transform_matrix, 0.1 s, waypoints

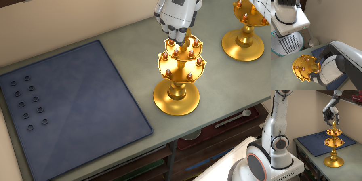R 500 -85 362, 14 -31 -94, -39 86 -34, 24, tips 21 35 176, 22 98 178, 9 62 105, -14 57 94, -30 55 85. Base. Camera -40 506 1182, 46 -34 -82, -60 -80 -1
matrix: -0.911 -0.388 0.144 0.500 -0.413 0.855 -0.313 -0.085 -0.002 -0.344 -0.939 0.362; gripper: 0.024; thumb: 0.021 0.035 0.176; index: 0.022 0.098 0.178; middle: 0.009 0.062 0.105; ring: -0.014 0.057 0.094; little: -0.030 0.055 0.085
base: 0.000 0.000 0.000

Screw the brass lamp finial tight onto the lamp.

matrix: -0.911 -0.387 0.142 0.500 -0.412 0.855 -0.314 -0.085 0.000 -0.345 -0.939 0.362; gripper: 0.020; thumb: 0.021 0.039 0.176; index: 0.022 0.095 0.178
